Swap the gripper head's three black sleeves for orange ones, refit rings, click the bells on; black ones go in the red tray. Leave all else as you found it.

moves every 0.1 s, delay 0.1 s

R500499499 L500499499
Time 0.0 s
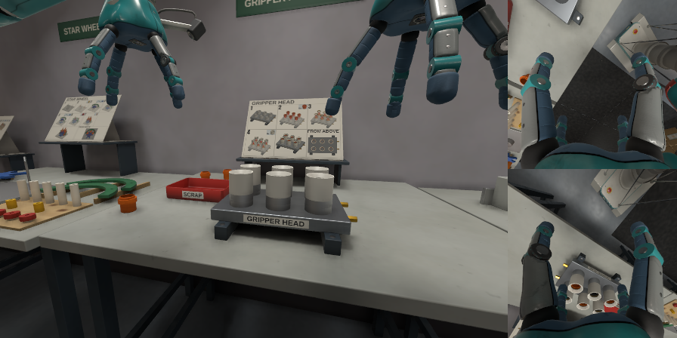C510 R541494302500600499409501541126t500427623i572500623m500572623r428500623e594470263 L459488330499600500592501460126t500573623i573500623m500427623r427500623e396466314 E524510

B500500504
B500500515
L499498499 B500500530
R497498499 L497498498 B500501544
B500502554
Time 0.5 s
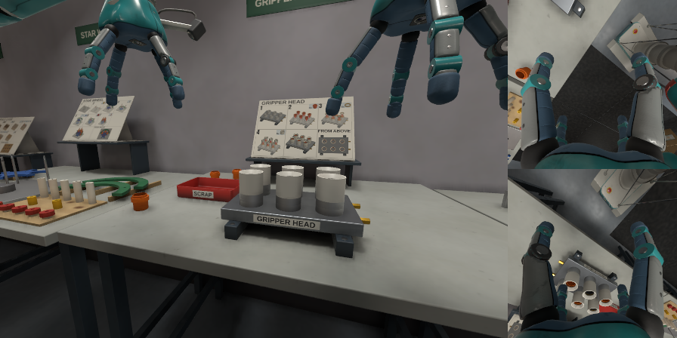C510 R541494302500600499409500541126t500427623i572500623m500572623r428500623e594470262 L458488330499600500592501460126t500573623i573500623m500427623r427500623e397466316 E524510

B500504563
B500506569
R499498499 L499498499 B501508570
B500511567
B500514561
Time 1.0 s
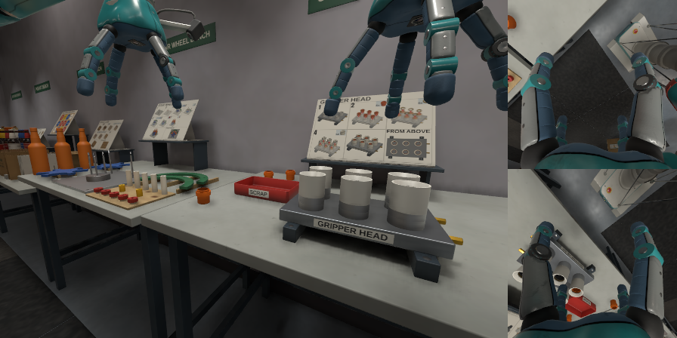C510 R541494302500600499409501541126t500427623i572500623m500572623r428500623e594470261 L458488330499600500592501460126t500573623i573500623m500427623r427500623e398466317 E524510

B500516555
B500518543
B500520531
B500521518
hold
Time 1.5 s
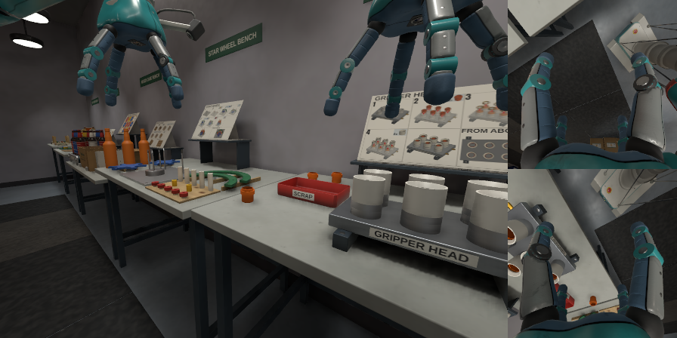C510 R541494302500600499409501541126t500427623i572500623m500572623r428500623e593470263 L458488330499600500592501460126t500573623i573500623m500427623r427500623e396466315 E524510

R500498498 L500498499
L500498499
hold
hold
R500498499
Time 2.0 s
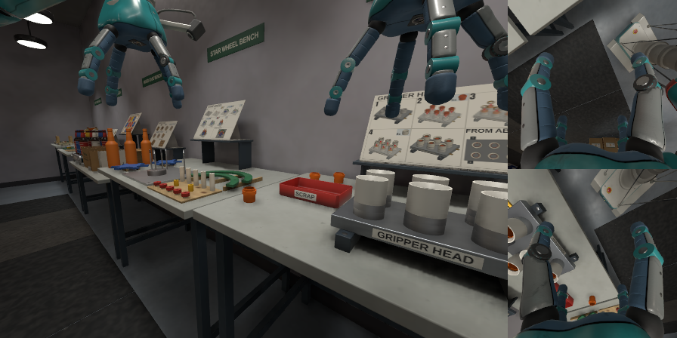C510 R541494302500600499409501541126t500427623i572500623m500572623r428500623e593470263 L458488330499600500592501460126t500573623i573500623m500427623r427500623e396466314 E524510

hold
hold
hold
B500500500
B505500497
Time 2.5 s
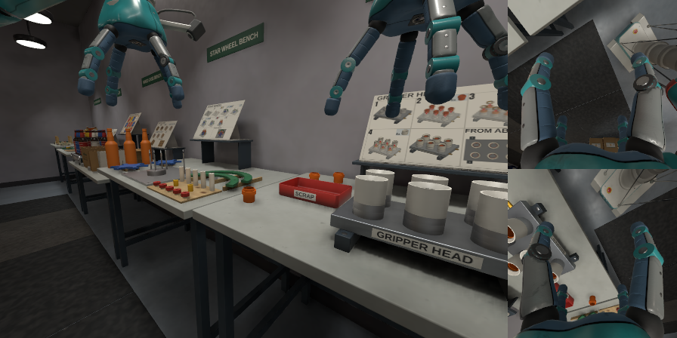C510 R541494302500600499409501541126t500427623i572500623m500572623r428500623e593470263 L458488330499600500592501460126t500573623i573500623m500427623r427500623e396466314 E524510

B513500494
B524500484
B536499470
R502500501 B545497459
L503499502 B553496454
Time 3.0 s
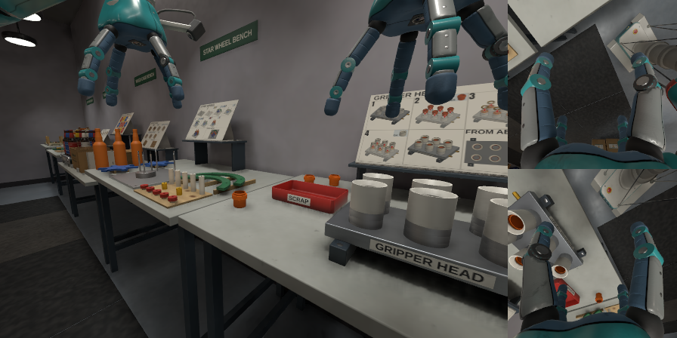C510 R541494302500600499409501541126t500427623i572500623m500572623r428500623e592470262 L458488330499600500592501460126t500573623i573500623m500427623r427500623e394466311 E524510

B560494454
R501499501 B563493458
B565492463
B562491471
B557490482
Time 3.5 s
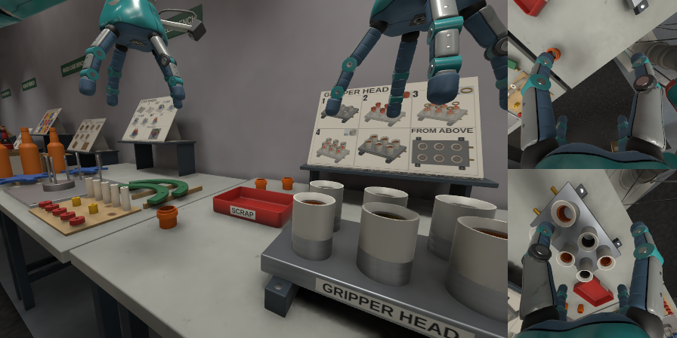C510 R541494302500600499409501541126t500427623i572500623m500572623r428500623e591470262 L459488330499600500592501460126t500573623i573500623m500427623r427500623e393466309 E524510

R498498498 L498498497 B549490494
B540489501
B528489508
B517488515
hold
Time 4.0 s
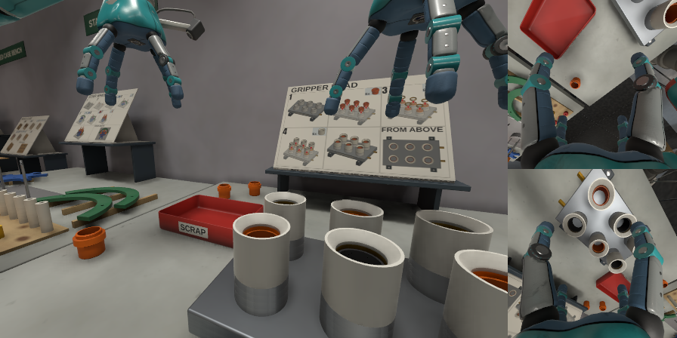C510 R541494302500600499409501541126t500427623i572500623m500572623r428500623e593470262 L458488330499600500592501460126t500573623i573500623m500427623r427500623e395466313 E524510

hold
hold
hold
hold
hold
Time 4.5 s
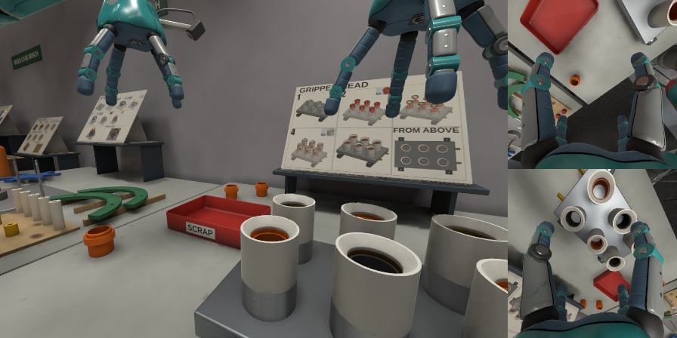C510 R541494302500600499409501541126t500427623i572500623m500572623r428500623e593470263 L458488330499600500592501460126t500573623i573500623m500427623r427500623e395466314 E524510

hold
R500498499
hold
hold
B500500500 E495507
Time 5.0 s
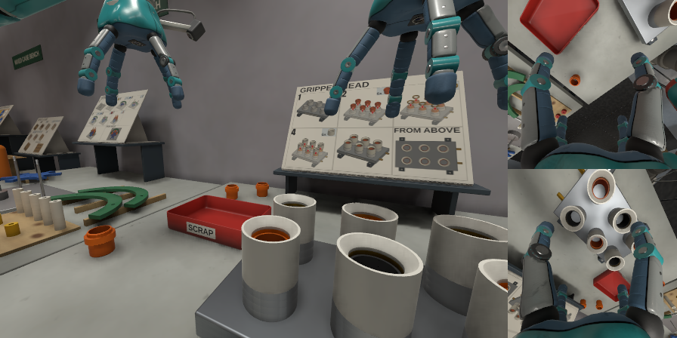C510 R541494302500600499409501541126t500427623i572500623m500572623r428500623e593470263 L458488330499600500592501460126t500573623i573500623m500427623r427500623e396466314 E524510

E480528
E462556
E449575
E451572
E466549
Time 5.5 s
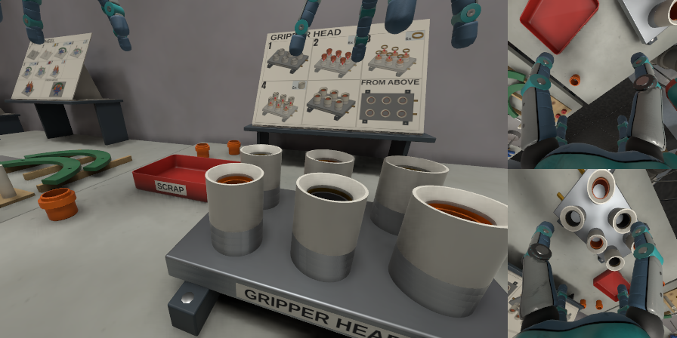C524 R528488308500600499403501526126t500427623i572500623m500572623r428500623e586464278 L442482322499600500597501475126t500573623i573500623m500427623r427500623e383460296 E515524

hold
hold
hold
hold
hold
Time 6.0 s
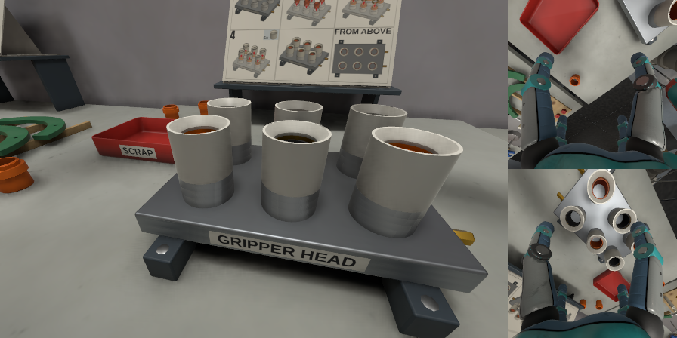C531 R521485310500600499401501517126t500427623i572500623m500572623r428500623e581461285 L434479317499600500599501484126t500573623i573500623m500427623r427500623e377457286 E510531

hold
R504502496500505500500t500504500i496500500m500496500r504500500e508498498 L506501499500498500500t500496500i496500500m500504500r504500500e502496501
R508507492500510500500t500512500i488500500m500488500r512500500e516495496 L513504499500495500500t500488500i488500500m500512500r512500500e504492502
R511510490500514500500e520494495 L525509499500492500500t500488500i488500500m500512500r512500500e510487506
R512511489500516500500t500510499i490500499m500490499r510500499e522494494 L536513499500488500500t500490500i489500500m500511500r511500500e517484511
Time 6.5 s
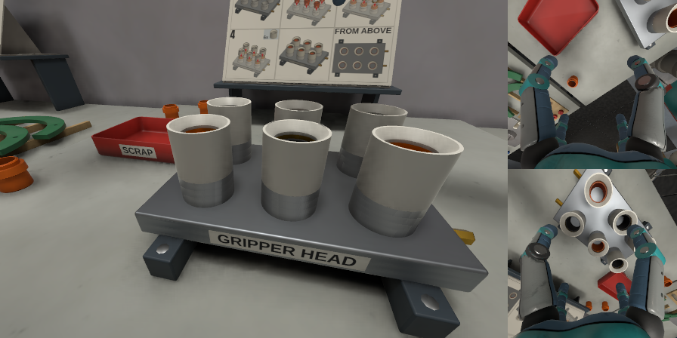C531 R524488309501600499404501527116t500435624i565500624m500565624r435500624e585460285 L438481317499600499599501489117t500565624i565500624m500435624r435500624e378455287 E510531

R513512488500517500500t500507499i490500499m500490499r510500499e522494493 L542516499500486499500t500493500i489500500m500511500r511500500e523485515
R514512488500517500500t500506500i489500500m500489500r511500500e522494492 L544518499500485499500t500495500i489500500m500511500r511500500e527494519
R513512488500517500500t500505500i488500500m500488500r512500500e521491491 L545519500501484500500t500495500i489500500m500511500r511500500
R513512488500517500500t500505500i487500500m500487500r513500500e520493491 L545518500501484500500t500495500i491500500m500509500r509500500
R513512488500518500500t500507500i489500500m500489500r511500500e518498492 L545518499500484499500t500493500i496500500m500504500r504500500
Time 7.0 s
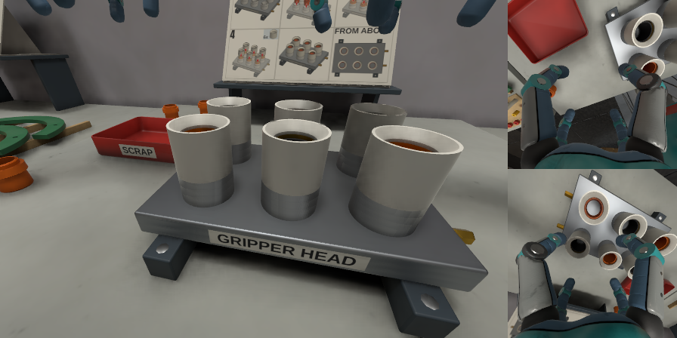C531 R531495302501600500418501557090t500446623i549500623m500549623r451500623e596456281 L462492317499600500599501517090t500554624i549500623m500451623r451500623e392451296 E510531

R512513489500518500500t500508500i495500500m500495500r505500500 L545519499500484499500t500492500i497500500m500503500r503500500
R512514490500517501500t500509500i496500500m500496500r504500500 L545519499500485499500t500500499i495500500m500505500r505500500
R511514490500516500500t500509500 L543519500500485500500t500492499i481500497m500519497r519500497
R508512492500514500500t500501500i492500499m500492499r508500499 L539518500501486500500t500497500i499500500m500501500r501500500
R505509495500511500500t500509499i481500496m500481496r519500496 L531516499501488499500t500489499i490500498m500510498r510500498
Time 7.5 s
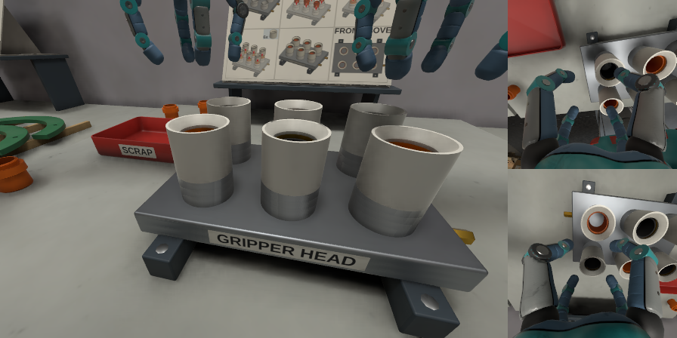C531 R537504297500600500440500580069t500458623i540500623m500540623r460500623e605458277 L486503317499600499589501545070t500546623i537500623m500463623r463500623e413455306 E510531

R502505497t500504500i495500500m500495500r505500500 L519513499500492499500t500501500i509500501m500491501r491500501
Rt500502500i505500501m500505501r495500501 L510509499500496500500t500502500
R499499499500500500500i511500502m500511502r489500502 L504504499500498500500
hold
hold
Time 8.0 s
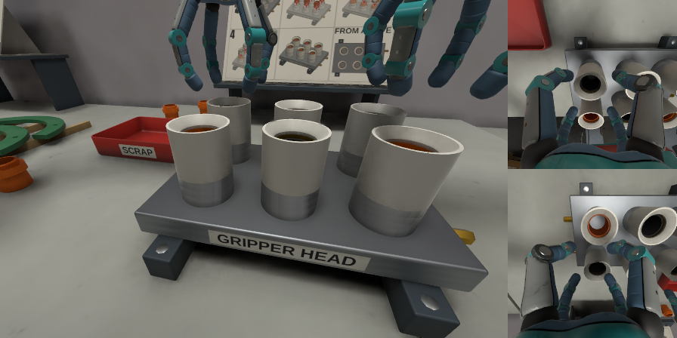C531 R538506296500600500446500584063t500461623i538500623m500538623r462500623e607460276 L494509317500600500584501554075t500545623i544500623m500456623r456500623e422458308 E510531

hold
hold
R500498499
hold
R500497499 L500498498
